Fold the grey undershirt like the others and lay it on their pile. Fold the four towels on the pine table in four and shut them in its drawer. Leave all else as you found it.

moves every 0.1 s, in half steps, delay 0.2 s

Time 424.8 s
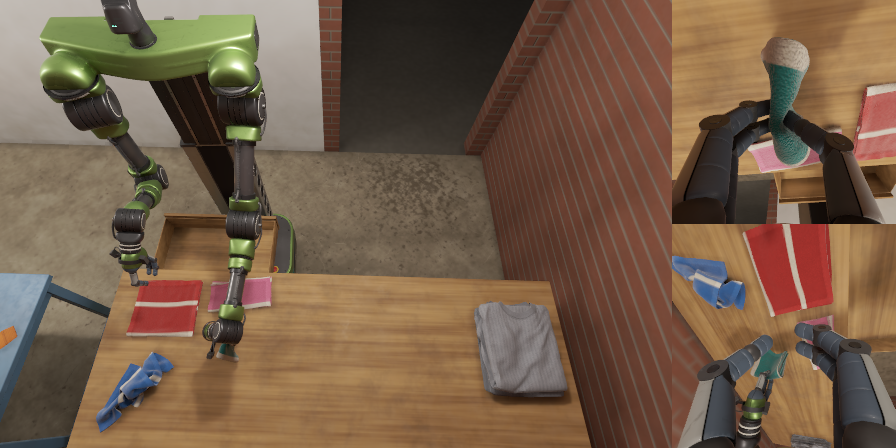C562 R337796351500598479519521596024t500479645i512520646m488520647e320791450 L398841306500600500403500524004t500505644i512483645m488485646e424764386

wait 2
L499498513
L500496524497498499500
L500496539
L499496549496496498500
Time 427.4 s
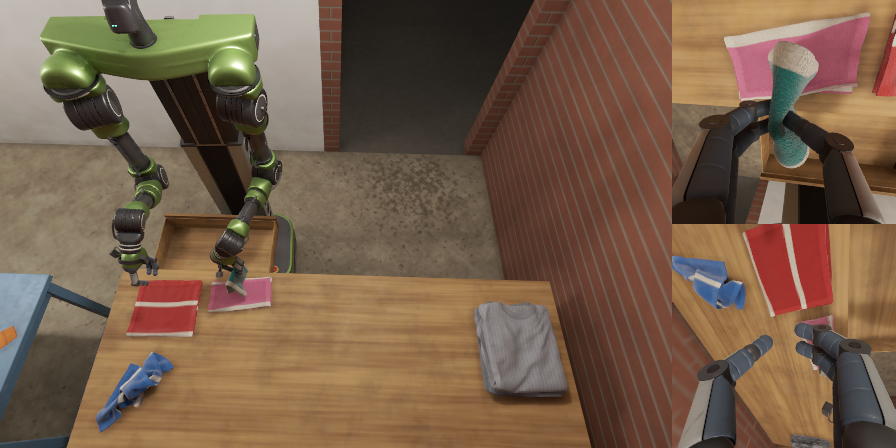C562 R337796351500598479519521596024t500479645i512520646m488520647e320791450 L398840374512599489401513510004t500505644i512483645m488484646e433791461

L500506599502494489500
L499508595502494489500
L499508588502494489500
L499508580502494489500
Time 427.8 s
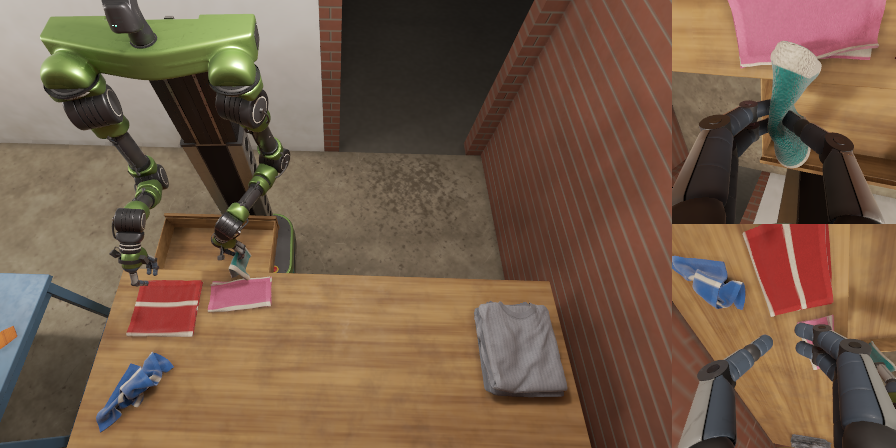C562 R337796351500598479519521596024t500479645i512520646m488520647e320791450 L398841392519598490402520507004t500505644i512483645m488484646e440788474

L499512573504494488500
L498516564504494485500
L496530558505494479500
L494544552506496477500
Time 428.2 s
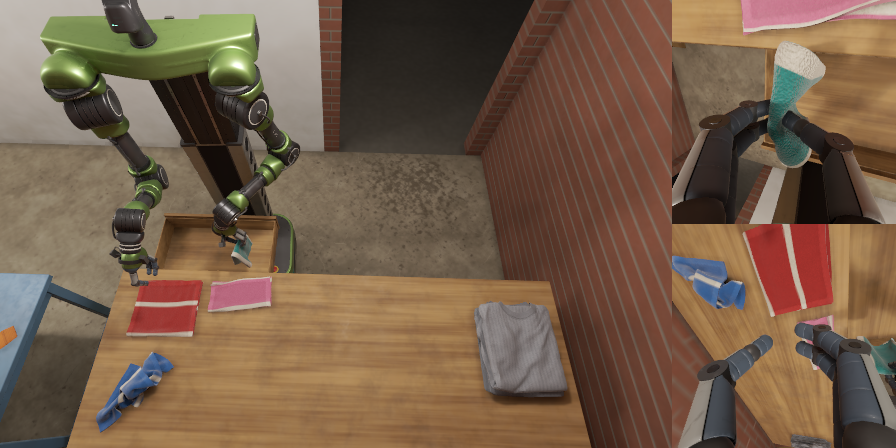C562 R337796351500598479519521596024t500479645i512520646m488520647e320791450 L398842406526596492404527504004t500504643i512483645m488484646e450785480

L494560548506496474500
L493572543506498474500
L491578537505498475500
L491576530504498478500
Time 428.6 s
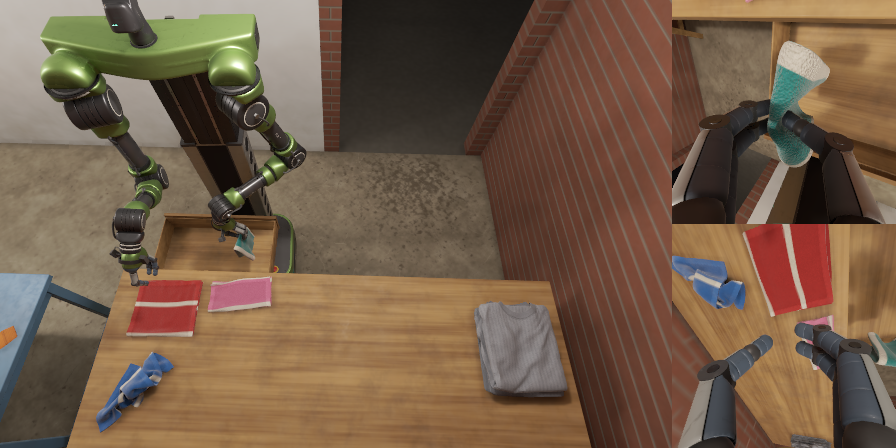C562 R337796351500598479519521596024t500479645i512520646m488520647e320791450 L397849415539592496408539502003t500504643i512483645m488484646e455785475

L492570524504496481500
L495562521504496485500
L496554515504498488500
L498544511502498492500
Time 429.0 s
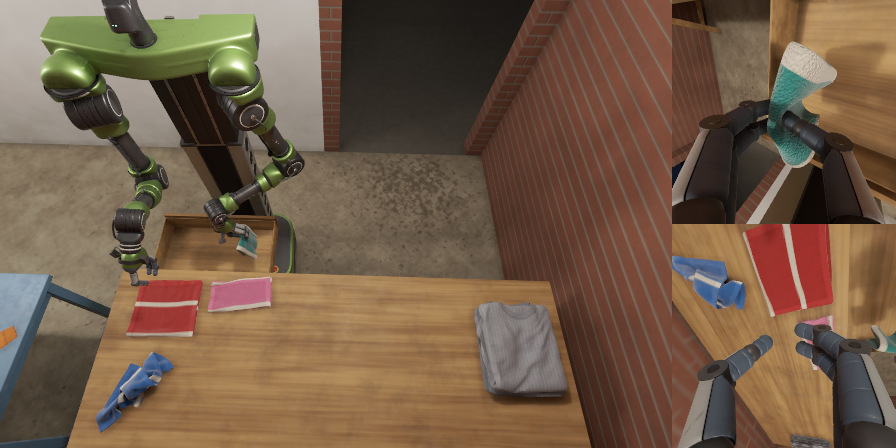C562 R337796351500598479519521596024t500479645i512520646m488520647e320791450 L397862420552586499414552502003t500504643i512483645m488484646e453787467

L497528507501500494500
hold
hold
hold
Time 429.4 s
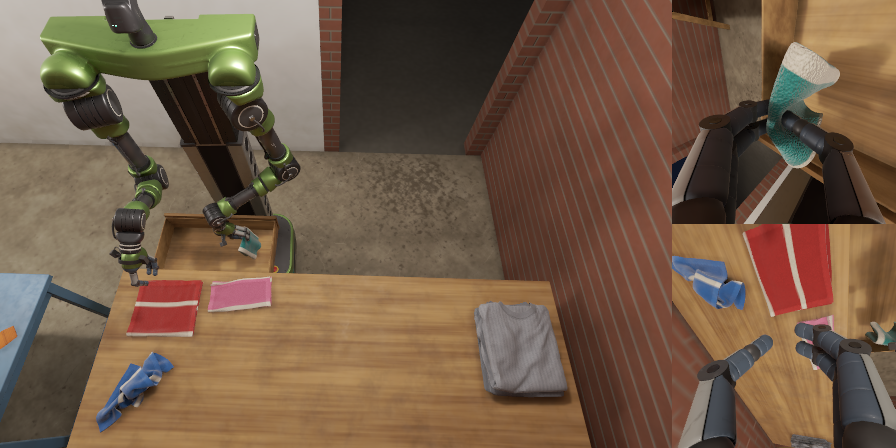C562 R337796351500598479519521596024t500479645i512520646m488520647e320791450 L396870422557582501418557502003t500504643i512483645m488484646e449789464

hold
hold
hold
hold
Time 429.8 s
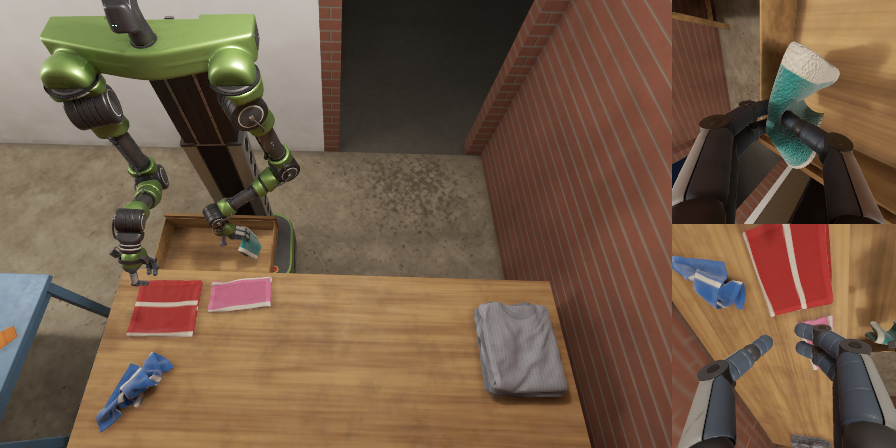C562 R337796351500598479519521596024t500479645i512520646m488520647e320791450 L396870423557582502418557503003t500504643i512483645m488484646e449789463

hold
hold
hold
hold
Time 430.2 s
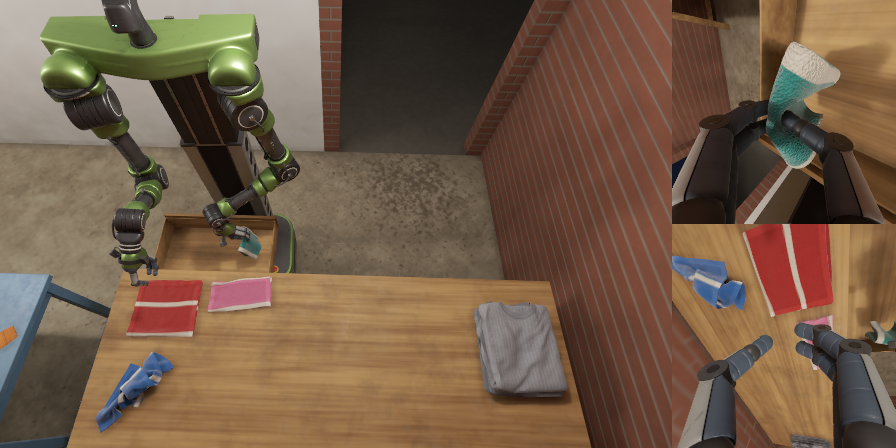C562 R337796351500598479519521596024t500479645i512520646m488520647e320791450 L396870423557582502418557503003t500504643i512483645m488484646e449789463

hold
L491496501499500506500
L483494500499500513500
L469492497499500523500
L461492495499500530500
L452494496499500537500
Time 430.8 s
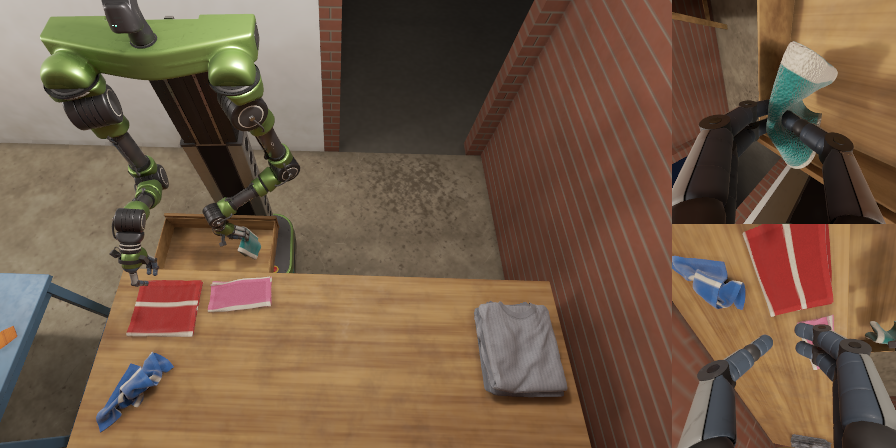C562 R337796351500598479519521596024t500479645i512520646m488520647e320791450 L395870422555584501416555503003t500504643i512483645m488484646e449788464

L449494496498500540500
L447496497499500542500
L450496498498500543500
L451498499499500544500
